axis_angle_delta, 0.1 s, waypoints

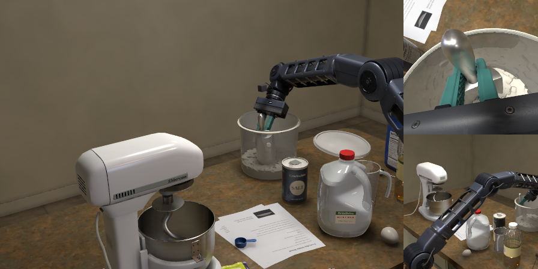R 1017 -23 173, -25 62 -74, 91 42 4, 17. Camera -424 1023 891, 81 -45 -38, -50 -86 -4

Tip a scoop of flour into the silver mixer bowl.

position: 1.0 -1.5 -1.7; rotation: -0.70 -0.39 -0.59 0.6; gripper: 0.0
